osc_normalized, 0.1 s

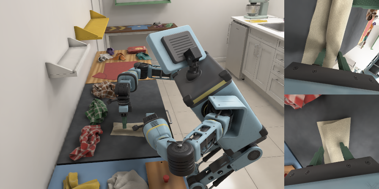R 533 17 845, 2 18 -98, -4 -98 -18, 52. L 390 36 835, -3 -77 -64, -3 -64 77, 38. Base. Camera 476 1108 1600, -4 -88 -46, -100 7 -4

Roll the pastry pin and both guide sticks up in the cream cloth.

[0.001, 0.005, -0.013, 0.000, 0.000, 0.000, 0.06, 0.000, 0.000, 0.000, 0.000, 0.000, 0.000, 0.40, 0.000, 0.000, 0.000]
